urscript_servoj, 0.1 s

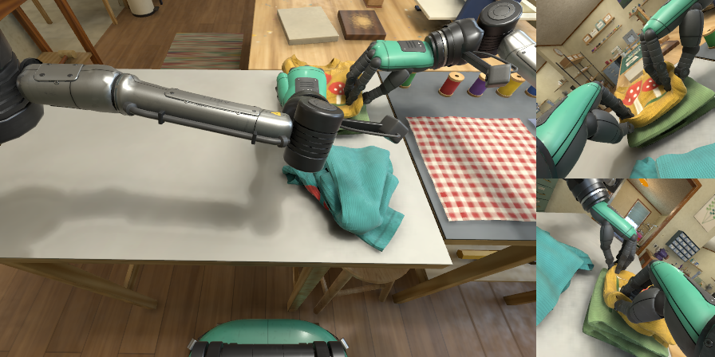R joints 68 50 -52 76 130 -75 -76, 555 -170 926, 2 47 -88, 3 88 47, 0, tips 18 37 125, 21 54 126, 5 51 126, -12 47 122, -28 49 109. L joints 99 16 -102 112 18 -88 101, 530 -72 925, 50 -2 -87, -87 5 -50, 1, tips 13 -38 125, 22 -53 127, 9 -55 128, -13 -47 122, -28 -49 109. Torso joints 205. Base. Head 0 46. Camera 153 0 1240, 56 0 -83, 0 -100 0
servoj([1.1845, 0.8681, -0.9110, 1.3187, 2.2614, -1.3093, -1.3220]) # right
rq_move(255) # right
set_thumb([0.018, 0.037, 0.125]) # right
set_index([0.021, 0.054, 0.126]) # right
set_middle([0.005, 0.051, 0.126]) # right
set_ring([-0.012, 0.047, 0.122]) # right
set_little([-0.028, 0.049, 0.109]) # right
servoj([1.7335, 0.2809, -1.7858, 1.9466, 0.3159, -1.5420, 1.7641]) # left
rq_move(252) # left
set_thumb([0.013, -0.038, 0.125]) # left
set_index([0.022, -0.053, 0.127]) # left
set_middle([0.009, -0.055, 0.128]) # left
set_ring([-0.013, -0.047, 0.122]) # left
set_little([-0.028, -0.049, 0.109]) # left
set_torso([0.205])
set_base([0.000, 0.000, 0.0000])
set_head([-0.0014, 0.8009])

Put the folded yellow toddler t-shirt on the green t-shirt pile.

servoj([1.1824, 0.8762, -0.9078, 1.3326, 2.2633, -1.3080, -1.3144]) # right
set_thumb([0.021, 0.080, 0.099]) # right
set_index([0.019, 0.027, 0.113]) # right
set_middle([0.005, 0.037, 0.118]) # right
set_little([-0.027, 0.049, 0.109]) # right
servoj([1.7347, 0.2805, -1.7817, 1.9524, 0.3225, -1.5471, 1.7607]) # left
rq_move(255) # left
set_thumb([0.021, -0.083, 0.098]) # left
set_index([0.019, -0.026, 0.113]) # left
set_middle([0.005, -0.037, 0.118]) # left
set_ring([-0.012, -0.046, 0.122]) # left
